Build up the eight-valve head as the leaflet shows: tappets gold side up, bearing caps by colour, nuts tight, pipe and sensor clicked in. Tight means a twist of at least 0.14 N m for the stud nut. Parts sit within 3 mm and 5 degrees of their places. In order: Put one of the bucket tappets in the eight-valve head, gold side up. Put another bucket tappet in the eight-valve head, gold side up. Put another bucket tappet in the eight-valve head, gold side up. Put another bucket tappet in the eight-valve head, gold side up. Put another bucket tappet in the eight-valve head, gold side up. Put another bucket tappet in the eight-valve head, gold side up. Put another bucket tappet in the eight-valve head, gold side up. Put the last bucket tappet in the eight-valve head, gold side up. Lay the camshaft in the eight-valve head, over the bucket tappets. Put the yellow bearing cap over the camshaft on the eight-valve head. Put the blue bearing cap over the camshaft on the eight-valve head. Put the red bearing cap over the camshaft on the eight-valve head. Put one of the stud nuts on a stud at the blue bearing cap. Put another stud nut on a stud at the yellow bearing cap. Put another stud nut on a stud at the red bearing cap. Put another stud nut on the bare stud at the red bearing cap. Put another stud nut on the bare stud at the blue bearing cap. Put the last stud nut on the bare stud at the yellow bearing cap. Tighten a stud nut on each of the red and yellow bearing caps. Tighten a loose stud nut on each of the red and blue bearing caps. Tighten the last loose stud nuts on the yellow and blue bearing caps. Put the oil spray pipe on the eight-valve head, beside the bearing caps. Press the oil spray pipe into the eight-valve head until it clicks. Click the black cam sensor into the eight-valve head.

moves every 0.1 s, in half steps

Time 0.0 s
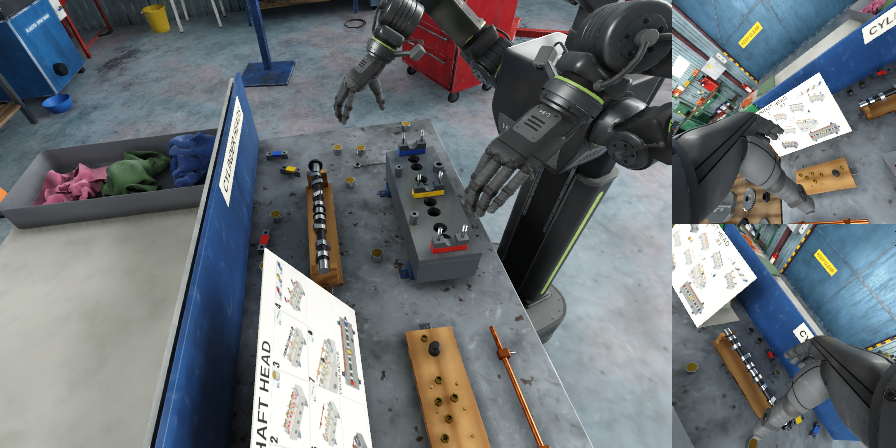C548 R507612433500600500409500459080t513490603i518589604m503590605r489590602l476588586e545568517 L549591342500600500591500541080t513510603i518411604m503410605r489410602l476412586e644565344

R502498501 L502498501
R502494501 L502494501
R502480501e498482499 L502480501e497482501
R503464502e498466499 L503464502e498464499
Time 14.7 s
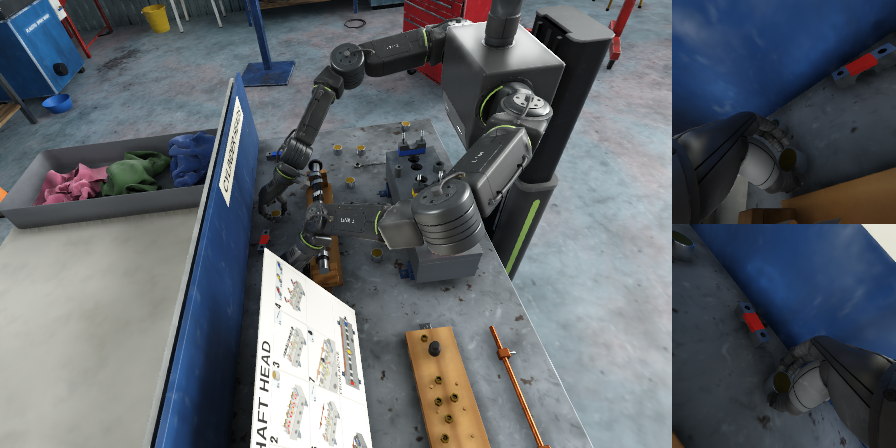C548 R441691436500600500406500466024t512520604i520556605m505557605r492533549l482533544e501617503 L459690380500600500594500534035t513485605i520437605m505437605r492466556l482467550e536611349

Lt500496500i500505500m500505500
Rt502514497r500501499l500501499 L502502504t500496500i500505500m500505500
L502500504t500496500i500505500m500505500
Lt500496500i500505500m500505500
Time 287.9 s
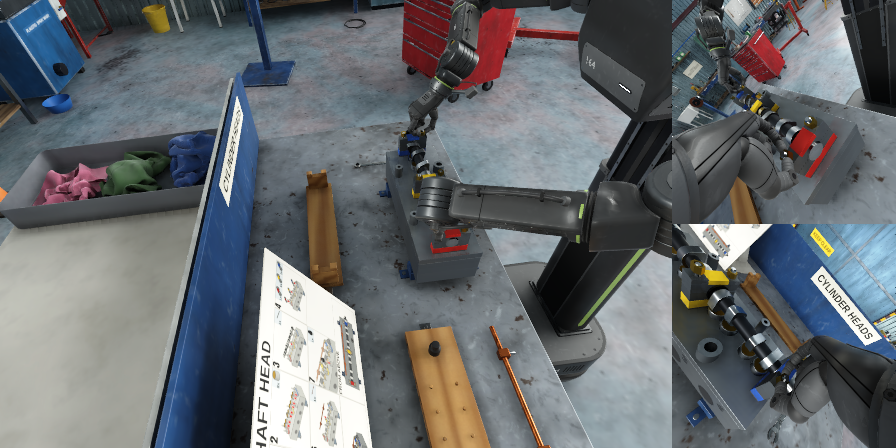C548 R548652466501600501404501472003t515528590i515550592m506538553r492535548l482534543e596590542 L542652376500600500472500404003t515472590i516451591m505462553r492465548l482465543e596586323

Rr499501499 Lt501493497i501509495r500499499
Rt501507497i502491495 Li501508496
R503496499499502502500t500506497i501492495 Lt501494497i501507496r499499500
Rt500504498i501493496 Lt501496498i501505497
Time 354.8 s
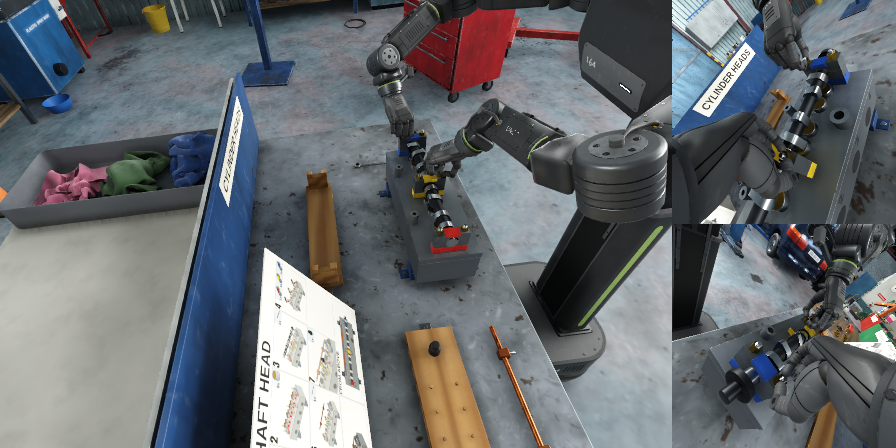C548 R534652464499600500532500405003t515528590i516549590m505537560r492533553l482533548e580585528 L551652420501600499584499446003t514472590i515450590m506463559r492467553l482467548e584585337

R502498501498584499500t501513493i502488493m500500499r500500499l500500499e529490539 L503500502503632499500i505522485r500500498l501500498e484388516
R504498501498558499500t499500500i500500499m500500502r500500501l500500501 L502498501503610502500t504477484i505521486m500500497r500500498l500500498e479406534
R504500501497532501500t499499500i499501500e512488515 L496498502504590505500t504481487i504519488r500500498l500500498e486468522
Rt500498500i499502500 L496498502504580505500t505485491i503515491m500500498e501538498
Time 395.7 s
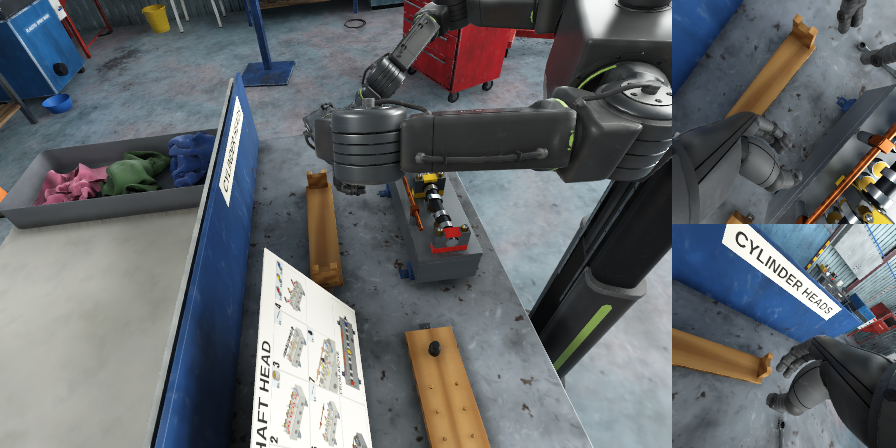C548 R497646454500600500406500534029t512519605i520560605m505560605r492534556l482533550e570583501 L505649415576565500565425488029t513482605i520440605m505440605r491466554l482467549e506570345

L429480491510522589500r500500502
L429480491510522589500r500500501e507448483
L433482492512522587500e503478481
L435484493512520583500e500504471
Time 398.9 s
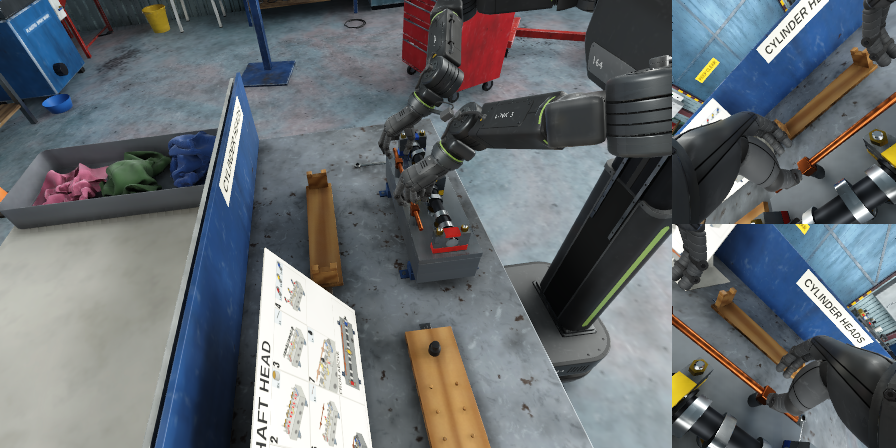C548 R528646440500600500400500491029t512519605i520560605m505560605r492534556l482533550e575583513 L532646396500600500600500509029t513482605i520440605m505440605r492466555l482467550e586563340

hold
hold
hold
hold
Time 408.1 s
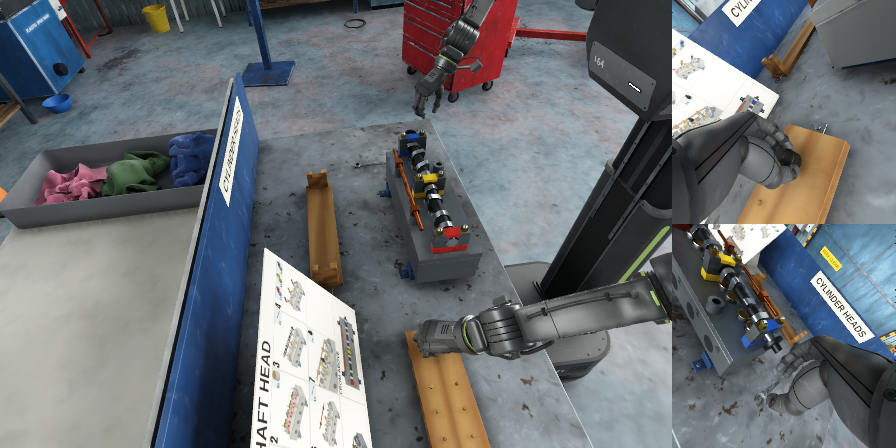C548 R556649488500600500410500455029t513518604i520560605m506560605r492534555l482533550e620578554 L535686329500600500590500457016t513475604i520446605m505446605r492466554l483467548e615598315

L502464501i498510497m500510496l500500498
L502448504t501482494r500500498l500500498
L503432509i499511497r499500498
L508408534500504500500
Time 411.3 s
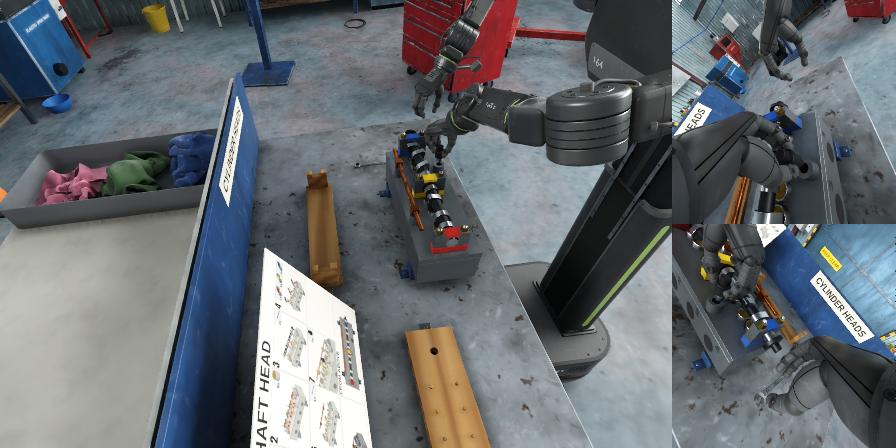C548 R556649488500600500410500455029t513518604i520560605m506560605r492534555l482533550e620578554 L556651444500600500557500418016t512476604i520448605m506447605r492464547l482465543e579578355

hold
L504498498
hold
L505500496
L504502493
L506504492
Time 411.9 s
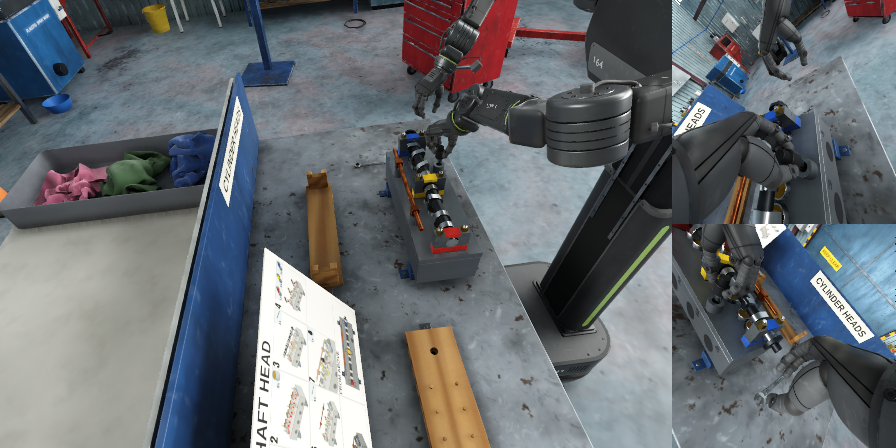C548 R556649488500600500410500455029t513518604i520560605m506560605r492534555l482533550e620578554 L556652443500600500557500418016t512476604i520448605m506447605r492464547l482465543e579579355

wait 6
L504500498
hold
hold
L502498497
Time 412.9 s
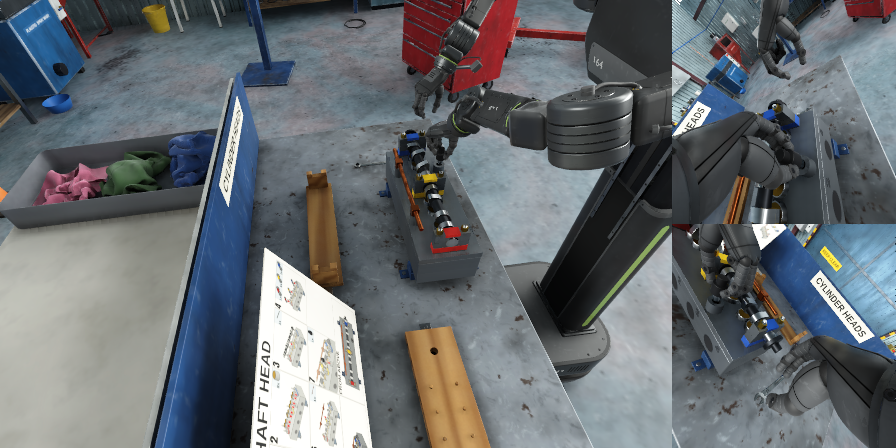C548 R556649488500600500410500455029t513518604i520560605m506560605r492534555l482533550e620578554 L557652443500600500557500418016t512476604i520448605m506447605r492464547l482465543e580579354

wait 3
L500500500
L500504500
L502508501
L503510499
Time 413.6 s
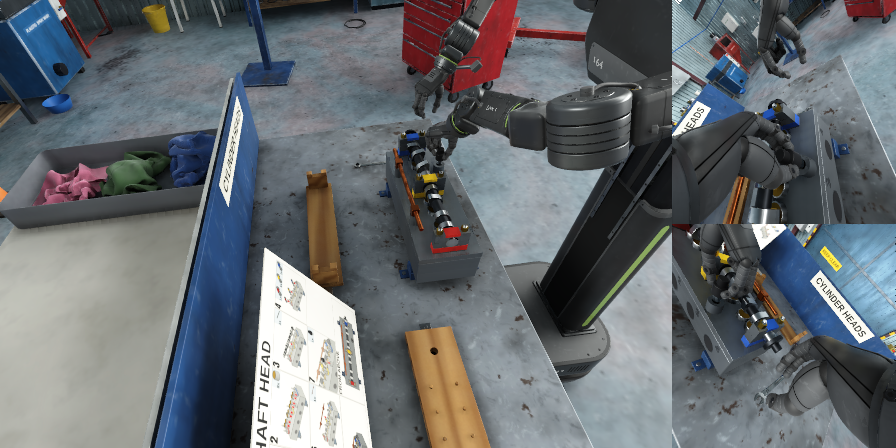C548 R556649488500600500410500455029t513518604i520560605m506560605r492534555l482533550e620578554 L556653443500600500557500418016t512476604i520448605m506447605r492464547l482465543e580580355

L503510499
L501512498
L501512498
L501512498t504472488
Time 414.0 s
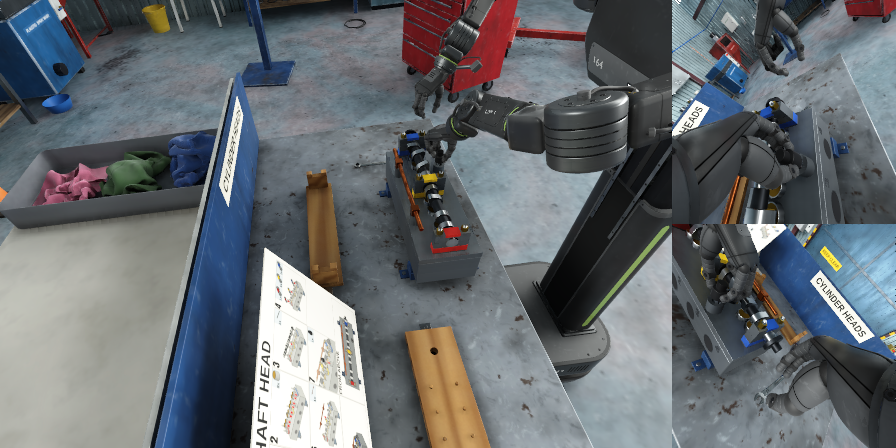C548 R556649488500600500410500455029t513518604i520560605m506560605r492534555l482533550e620578554 L556655443500600500557500418016t512476604i520448605m506447605r492464547l482465543e580581355

L504512498
L504512498
L504512498
L501512498
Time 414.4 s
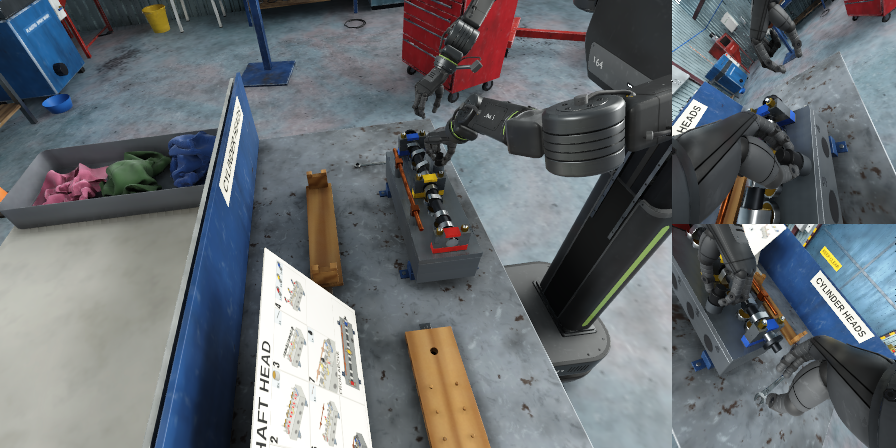C548 R556649488500600500410500455029t513518604i520560605m506560605r492534555l482533550e620578554 L556657443500600500557500418016t512476604i520448605m506447605r492464547l482465543e580583355

L501514498
L501514498
L502514497
L501500498
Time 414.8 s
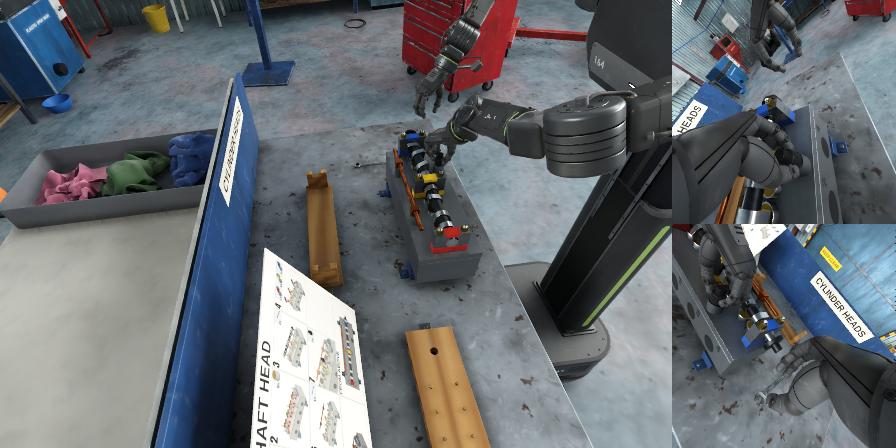C548 R556649488500600500410500455029t513518604i520560605m506560605r492534555l482533550e620578554 L556657443499600500557500418016t512476604i520448604m506447604r492464547l482465543e580583356

hold
hold
hold
hold
hold
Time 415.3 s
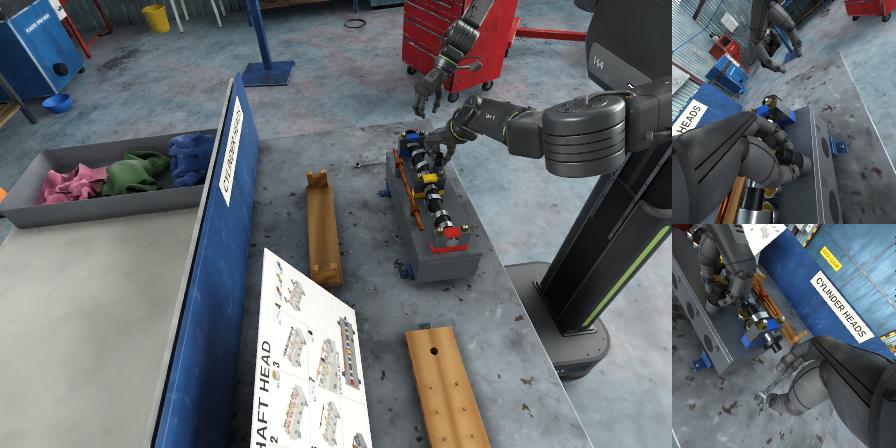C548 R556649488500600500410500455029t513518604i520560605m506560605r492534555l482533550e620578554 L556657443500600500557500418016t512476604i520448604m506447604r492464547l482465543e580583355

L502510497t506467484i497515494m498515493
L502518497t507461478i496519492m498519491
L502526497t507460477i496520491m498519490
L502532497
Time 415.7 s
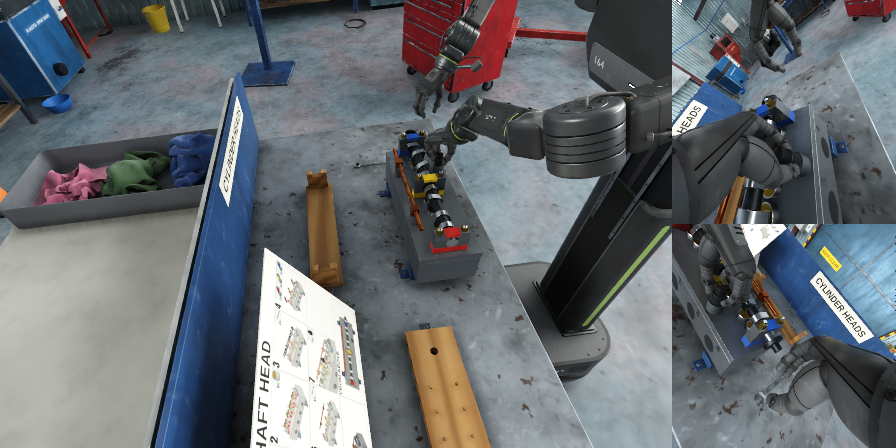C548 R556649488500600500410500455029t513518604i520560605m506560605r492534555l482533550e620578554 L556657443499600500557501418015t514475604i518447605m506447604r492464547l482465543e580584355

L502532497t505461477i498520491
Li492516493
hold
Li497519492
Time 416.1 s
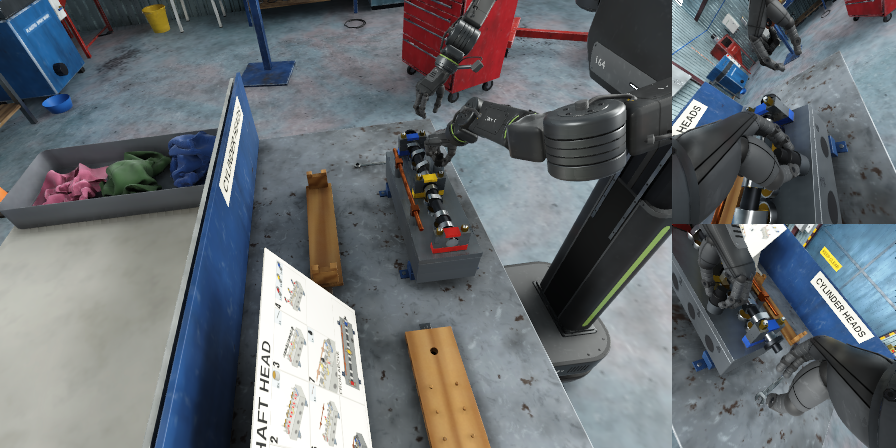C548 R556649488500600500410500455029t513518604i520560605m506560605r492534555l482533550e620578554 L556658443499600501557501418015t514476603i521449604m510446604r492464547l482465543e580585355

L502518497
L502508497
L501500498t505461478i492512494
L501494498
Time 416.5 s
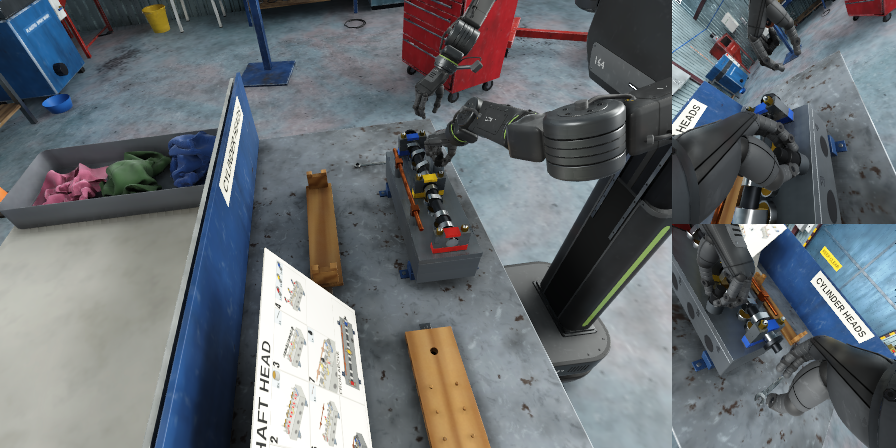C548 R556649488500600500410500455029t513518604i520560605m506560605r492534555l482533550e620578554 L557658443500600500557500418013t513475603i525452604m510445604r492464547l482465543e580584355

L501492498500500500500
Li494516492
hold
hold
L498496499t503479492i498509496m497511496
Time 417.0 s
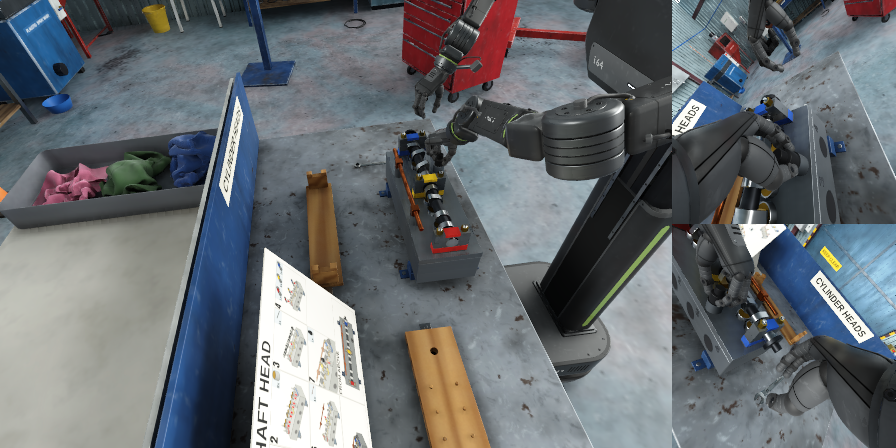C548 R556649489500600500410500455029t513518604i520560605m506560605r492534555l482533550e620578554 L557658443500600500557500418014t512475603i521450604m509445604r492464547l482465543e580584355

L497498498t501500500i501500500m501500500
Lt500501500i501499500m501499500
L499492497t500501500i500498500m501499500
L501474498t500501500i500498500m500498500
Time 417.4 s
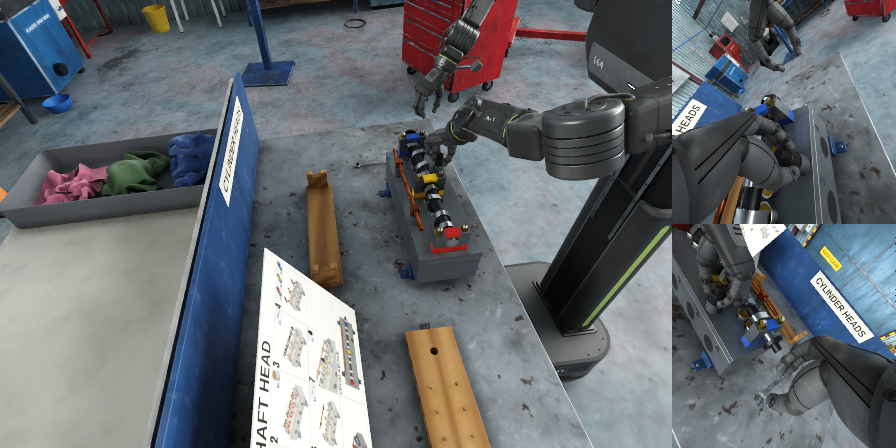C548 R556649488500600500410500455029t513518604i520560605m506560605r492534555l482533550e620578554 L557658443500600500557500418020t513478604i522447605m509444605r492464547l482465543e580584355

L503450495t500500499i500500499m500499500e498462492
L512420482t500506500i500493500m500494500r500500501l500500501e502440479
L524402463t500511500i499487501m499488500r500503503l501502504e513424456
L541404431t500515501i499482501m498484500r500502505l500501503e527428427
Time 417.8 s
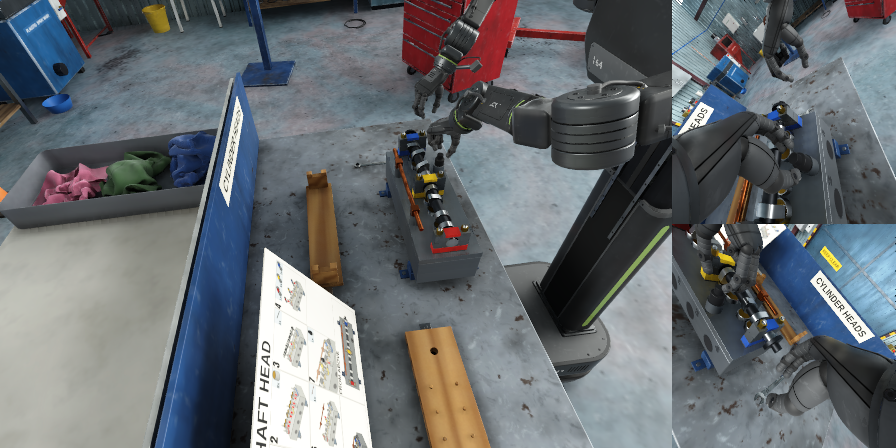C548 R556649488500600500410500455029t513518604i520560605m506560605r492534555l482533550e620578554 L557647441500600500557500418031t512483604i522440605m509437605r492465548l482465544e580576352

L558416402t500516501i498482501m497483501r500501503l500502504e546436399
L569430382m497490500r500500502l500501503e563444384
L574440379i499494500m498496500r500500502l501501503
L564454396
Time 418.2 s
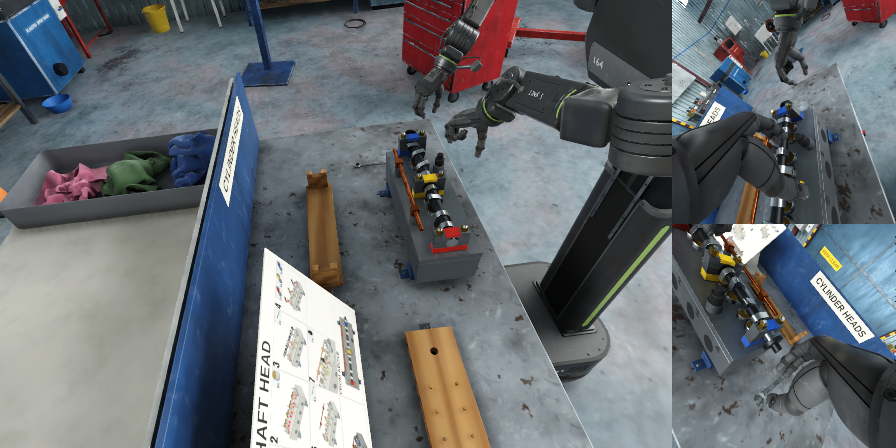C548 R556649488500600500411500455029t513518604i520560605m506560605r492534555l482533550e620578554 L567635425499600501557501418063t512499605i520423606m506422605r492466552l482467548e589567334

L551466421r500500502
L532480452r500500502l500500501
L518490476
Lr500500502
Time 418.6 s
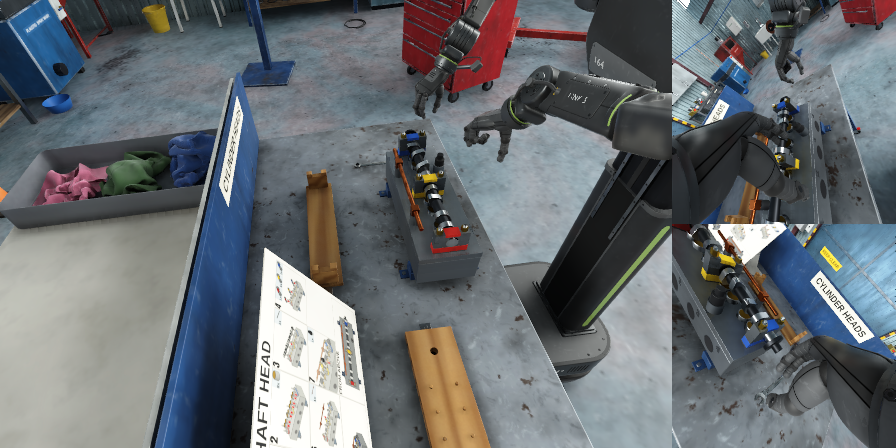C548 R556649488500600500410500455029t513518604i520560605m506560605r492534555l482533550e620578554 L573630415500600501557501418064t512499605i520423606m505422605r492466554l482467550e597564324

hold
hold
hold
hold
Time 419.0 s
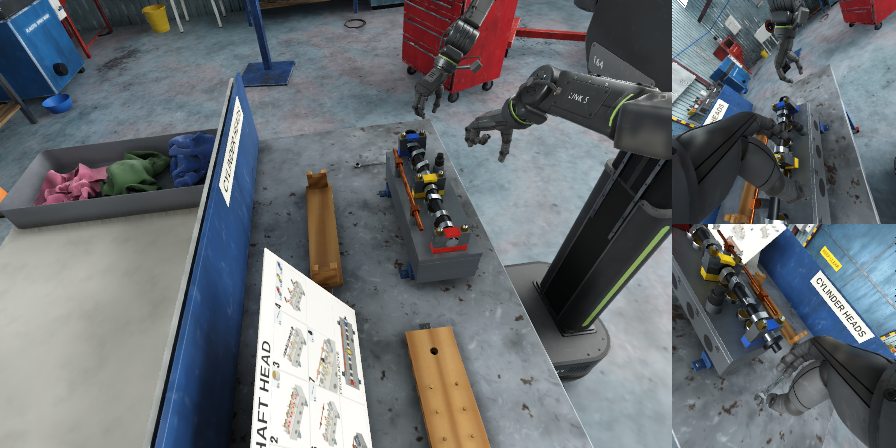C548 R556649488500600500410500455029t513518604i520560605m506560605r492534555l482533550e620578554 L573630415500600500557500418064t512499605i520423606m505422605r492466556l482467550e598564324

hold
hold
hold
hold
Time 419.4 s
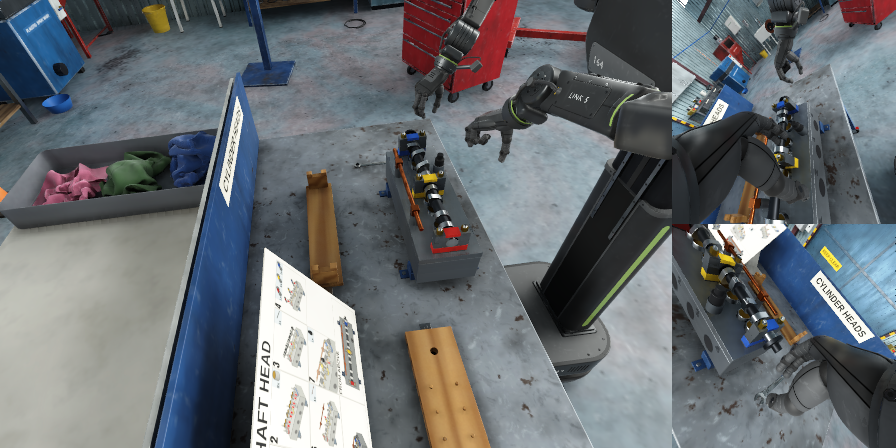C548 R556649488500600500410500455029t513518604i520560605m506560605r492534555l482533550e620578554 L573630414500600500557500418064t512499605i520423606m505422605r492466556l482467550e598564324

done
